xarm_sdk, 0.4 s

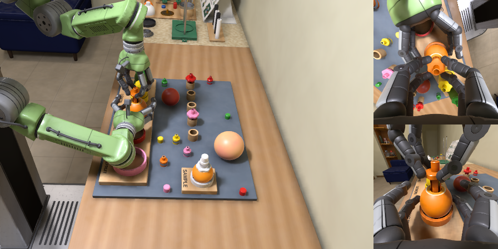R 411 16 947, 9 99 -10, 100 -9 1, 98, tips 18 -57 147, 18 57 146, -18 41 149, -18 -42 149. L 413 20 997, 0 -1 -100, -89 45 -1, 17, tips 19 17 146, 18 -15 146, -18 -16 146, -18 18 145. Base. Camera 519 -843 1604, 6 76 -65, 100 -3 6
right.set_servo_cartesian([411.3, 16.5, 946.7, 176.4, -84.1, 88.3])
right.set_gripper_position(662)
right.move_thumb(18.4, -57.3, 146.7)
right.move_index(18.4, 57.0, 146.5)
right.move_middle(-18.4, 41.3, 148.8)
right.move_ring(-18.4, -41.6, 148.9)
left.set_servo_cartesian([413.0, 19.8, 997.3, -179.7, -0.4, -116.7])
left.set_gripper_position(113)
left.move_thumb(19.1, 17.3, 145.5)
left.move_index(18.4, -15.5, 146.0)
left.move_middle(-18.4, -15.9, 145.6)
left.move_ring(-18.4, 18.4, 145.4)
base.move(0.0, 0.0, 0.0)

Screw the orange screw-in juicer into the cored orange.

right.set_servo_cartesian([411.5, 16.4, 946.6, 176.9, -84.1, 87.9])
right.set_gripper_position(661)
right.move_thumb(18.9, -57.1, 146.6)
right.move_index(18.4, 58.1, 146.2)
right.move_middle(-18.4, 32.0, 148.3)
right.move_ring(-18.4, -33.0, 148.4)
left.set_servo_cartesian([413.3, 20.1, 992.3, -179.5, -0.1, -166.4])
left.set_gripper_position(13)
left.move_thumb(18.1, 7.8, 142.0)
left.move_index(18.4, -0.3, 140.0)
left.move_middle(-18.4, -1.9, 139.8)
left.move_ring(-18.4, 2.9, 139.8)
base.move(0.1, 0.0, 0.0)
